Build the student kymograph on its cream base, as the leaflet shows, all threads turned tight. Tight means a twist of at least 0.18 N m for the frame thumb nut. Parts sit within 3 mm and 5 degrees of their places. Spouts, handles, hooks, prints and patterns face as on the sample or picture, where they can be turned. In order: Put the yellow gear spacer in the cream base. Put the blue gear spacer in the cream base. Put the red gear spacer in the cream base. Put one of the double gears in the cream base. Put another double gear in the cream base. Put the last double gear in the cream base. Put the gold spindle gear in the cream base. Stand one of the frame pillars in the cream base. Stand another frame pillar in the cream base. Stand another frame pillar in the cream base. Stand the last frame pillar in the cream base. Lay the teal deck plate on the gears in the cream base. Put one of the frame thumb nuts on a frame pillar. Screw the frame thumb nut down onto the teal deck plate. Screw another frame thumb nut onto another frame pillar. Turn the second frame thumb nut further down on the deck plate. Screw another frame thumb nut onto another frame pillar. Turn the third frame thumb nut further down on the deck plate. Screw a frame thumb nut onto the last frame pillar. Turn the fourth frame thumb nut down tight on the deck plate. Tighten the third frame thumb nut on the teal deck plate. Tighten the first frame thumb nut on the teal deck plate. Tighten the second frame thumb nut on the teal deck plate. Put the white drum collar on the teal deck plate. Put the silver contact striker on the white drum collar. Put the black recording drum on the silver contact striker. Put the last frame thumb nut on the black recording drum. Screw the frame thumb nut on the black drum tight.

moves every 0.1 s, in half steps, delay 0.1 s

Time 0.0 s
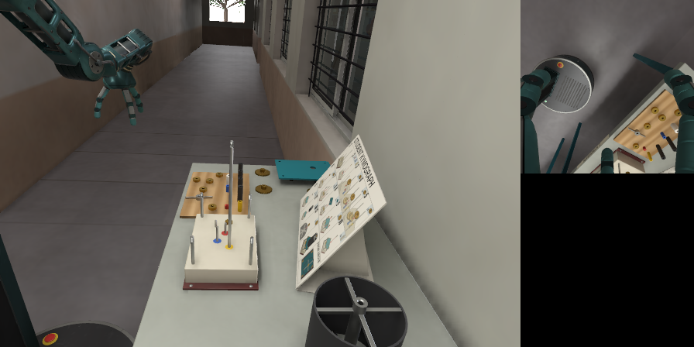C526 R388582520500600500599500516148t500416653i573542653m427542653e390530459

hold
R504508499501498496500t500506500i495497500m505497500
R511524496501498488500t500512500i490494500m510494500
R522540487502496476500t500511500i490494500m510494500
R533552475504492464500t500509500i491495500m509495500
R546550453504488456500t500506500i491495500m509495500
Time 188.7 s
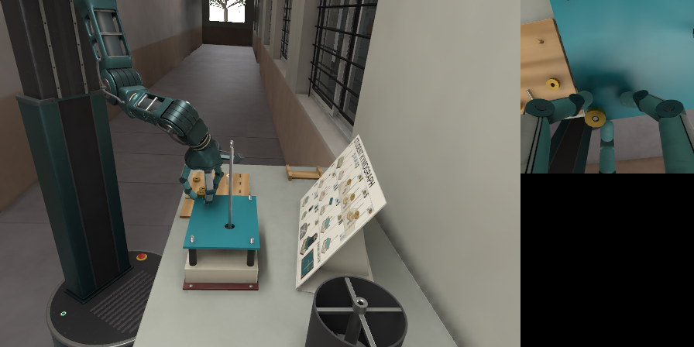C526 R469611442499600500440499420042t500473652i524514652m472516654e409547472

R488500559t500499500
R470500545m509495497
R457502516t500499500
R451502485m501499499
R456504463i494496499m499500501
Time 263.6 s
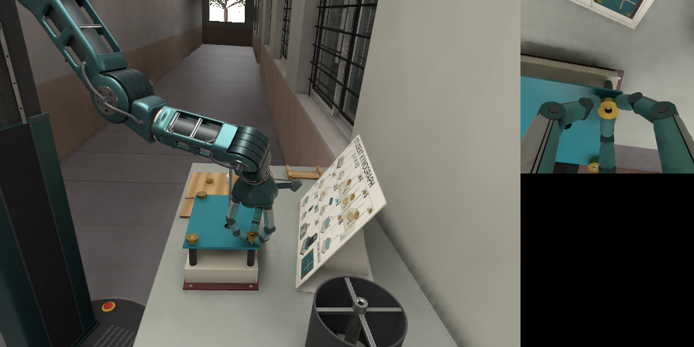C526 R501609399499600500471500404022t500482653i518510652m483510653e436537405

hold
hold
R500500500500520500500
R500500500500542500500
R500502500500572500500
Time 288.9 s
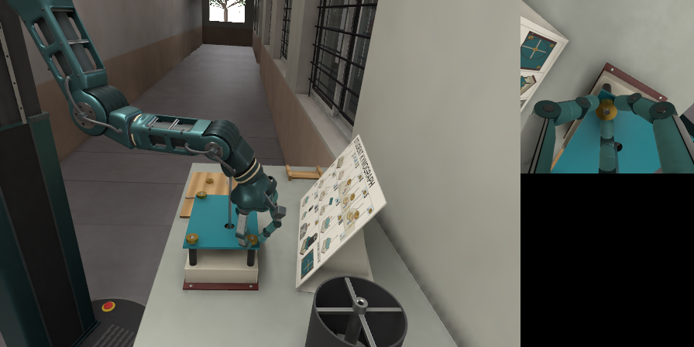C526 R501611399501600501400501494027t500478651i518510651m480512652e419547414

Rt500492501
Rt500497501i504502501m498501500
R500498498
R500492498
R500484498
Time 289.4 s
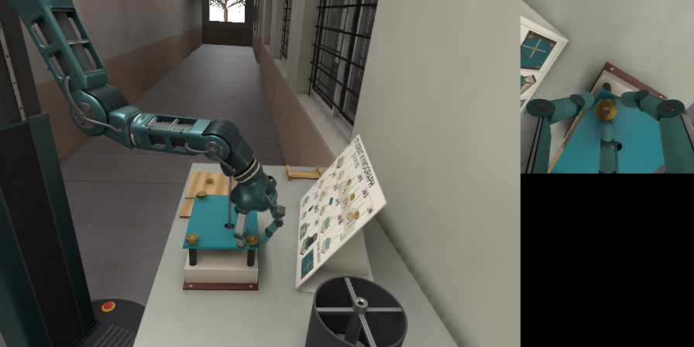C526 R501611399501600501400501494039t500472652i524514652m476514652e419547414

R494470493500494500500
R486458485500486500500
R474452471500474500500
R462452458500462502500
R451458453500452502500
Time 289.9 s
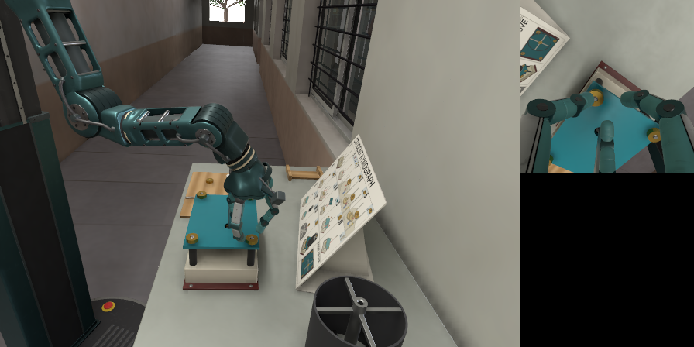C526 R495600393501600501403501476039t500472652i524514652m476514652e416548412

R442466457500446500500
R434476469500444500500
R434488486499444502500
R442506507499444502500
R448522523500444502500
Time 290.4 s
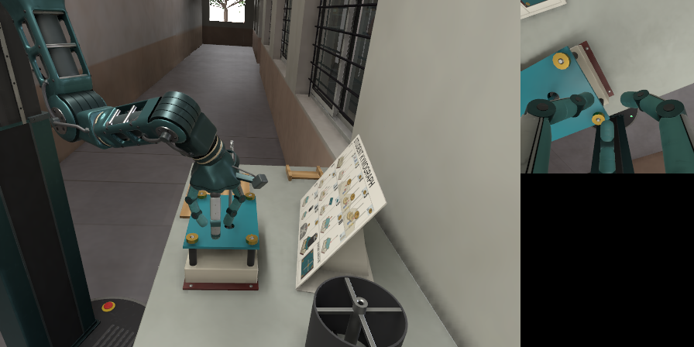C526 R481594386501600500424501435039t500472652i524514652m476514652e412549408

R454536537500444502500
R457544542500446500500
R464546538500454500500
R471542530500464502500
R482538517499476502500
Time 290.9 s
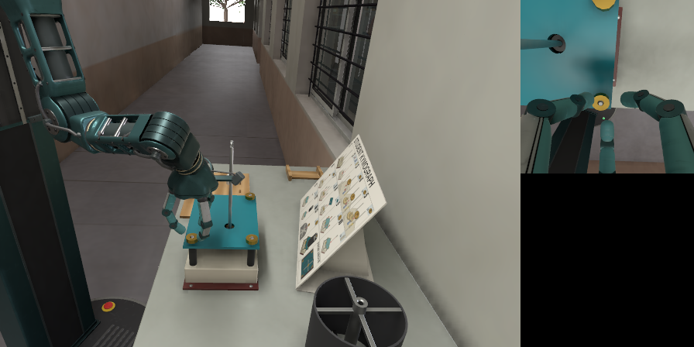C526 R468606397500600500465500406039t500472652i524514652m476514652e405551413

R492532508500488500500
R497522503500496500500
R500514500
hold
hold
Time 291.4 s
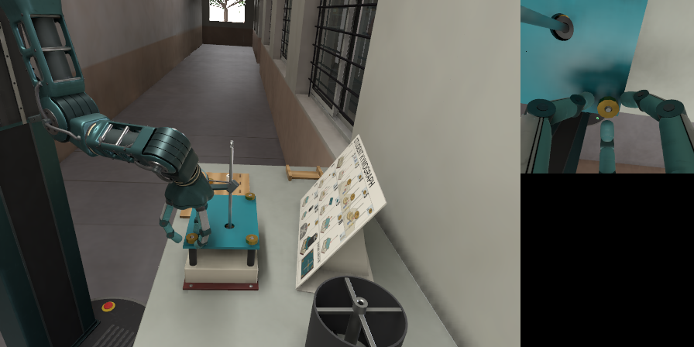C526 R467611398500600500470500405039t500472652i524514652m476514652e404551413

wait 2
Rt500504500i496498500m504498500
hold
Rt500504500i496497500m504498500
Rt500504500i496497500m504498500
Rt500504500i496497500m504498500
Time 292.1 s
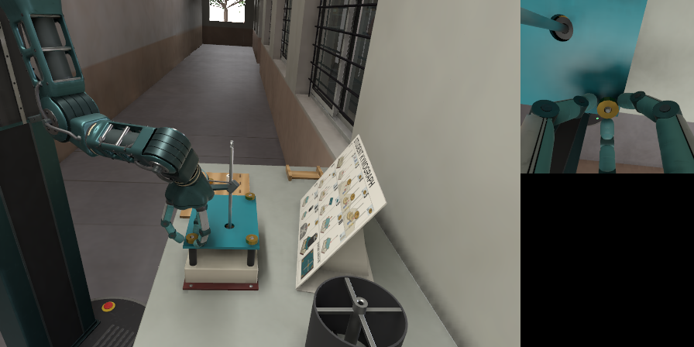C526 R467611398500600500470500405029t500477652i520511653m480511652e404551413

Rt500504500i495497500m504498500
Rt500499500i500500499m504498500
Rt500499500m504498500
Rt500502500i497498499m501499500
Rt500514494i482489491m515491491
Rt500521490i473484484m524486484
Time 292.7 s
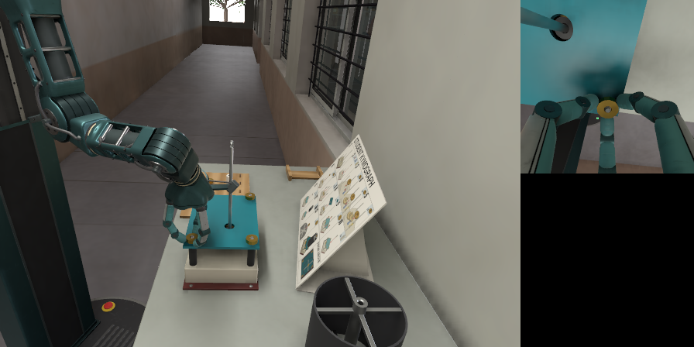C526 R467611397500600500470500405022t500480652i518510653m485509652e404551413

Rt500523487i470483480m527484480
R498500500500518500500t500525486i467481477m530483477
R498500500500552500500t500527484i465480473m533481473
R498498500500576500500t500530481i462478468m536479469
R498498500500584500500t500531480i461478466m538478466
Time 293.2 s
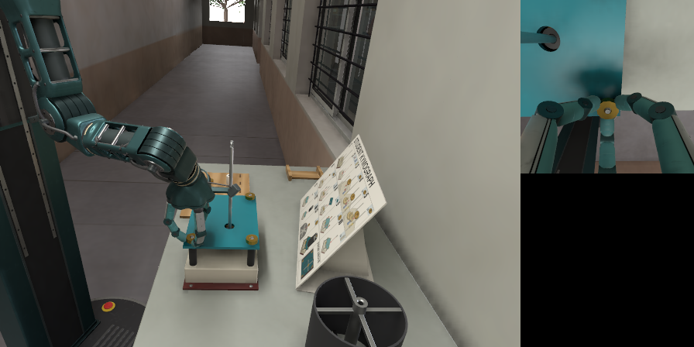C526 R467611397500600500442499419020t500482651i517510652m485509652e400552416

R496498501500580500500
R496498501500570498500
R499498502500550498500i462478467m537479467
R502498501500524498500t500533479i463479468m534480469
hold
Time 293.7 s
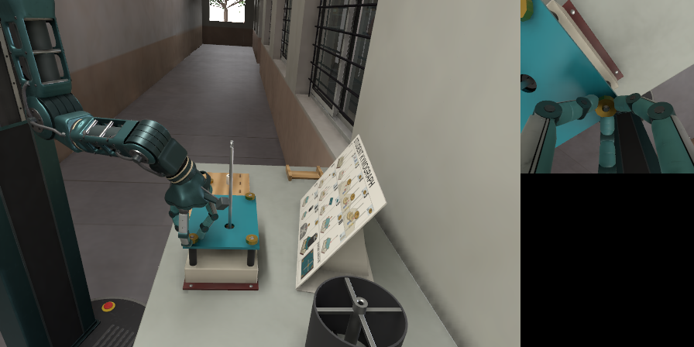C526 R467611398500600500410500457018t500480652i515509651m488507651e392553420

hold
R504498499500526500500
R504498499500548500500
R504498499500558500500
R504498499500556500500
